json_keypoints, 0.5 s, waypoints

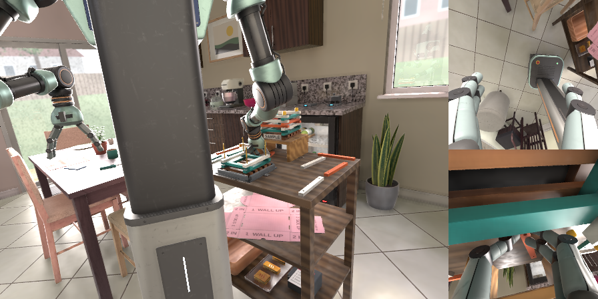R 445 -433 21, 37 -32 -87, 82 54 15, 10, tips 0 -14 145, 12 16 146, -12 10 145. L 259 300 221, 0 0 -100, 0 -100 0, 126, tips 0 75 145, 12 -74 147, -12 -74 147. Base. Camera -626 -9 385, 94 -21 -26, -24 -97 -9
{"right": {"points": [400.8, -395.3, 125.5, 432.9, -441.6, 18.5, 457.6, -425.3, 23.0], "thumb": [0.0, -14.2, 145.0], "index": [11.5, 15.9, 146.5], "middle": [-11.5, 9.7, 145.1]}, "left": {"points": [259.7, 299.8, 340.9, 259.5, 226.8, 220.9, 259.3, 372.9, 220.9], "thumb": [0.0, 75.1, 145.4], "index": [11.5, -74.1, 146.5], "middle": [-11.5, -74.1, 146.5]}, "base": [0.0, 0.0, 0.000]}

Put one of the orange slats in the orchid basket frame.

{"right": {"points": [396.9, -392.4, 125.0, 425.4, -440.8, 17.2, 456.8, -420.1, 23.0], "thumb": [0.0, -18.7, 145.4], "index": [11.5, 20.8, 146.5], "middle": [-11.5, 14.1, 145.2]}, "left": {"points": [259.6, 299.8, 341.0, 259.4, 226.7, 221.0, 259.2, 372.8, 221.0]}, "base": [-0.4, -0.1, 0.000]}
